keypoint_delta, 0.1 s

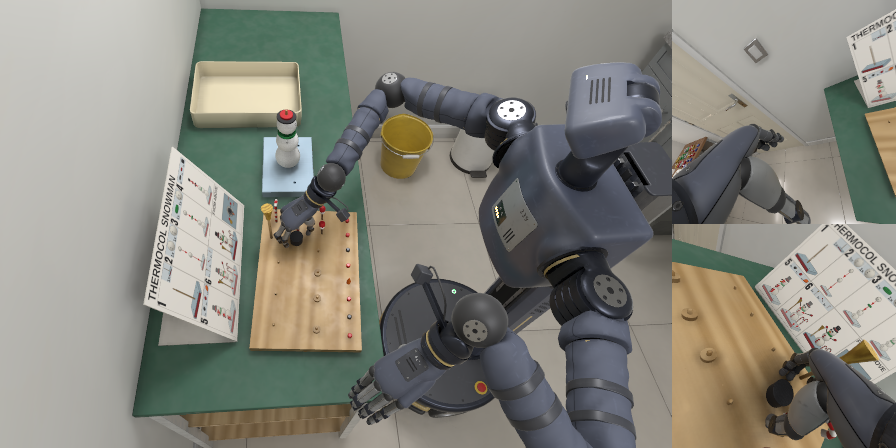R -33 1048 628, 0 100 0, -87 -1 -48, 57, tips 15 11 124, 24 83 126, 7 83 125, -10 40 66, -22 39 60. L 139 740 170, 0 100 0, 88 0 48, 96, tips 15 12 123, 21 -106 124, 4 -106 125, -13 -107 122, -28 -104 102. Base. Camera 1090, 6 84 54, 100 -7 0

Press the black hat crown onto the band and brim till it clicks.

R500501500504500502496500498t500500500i500500500m500500500r500500500l500500500 L500500500
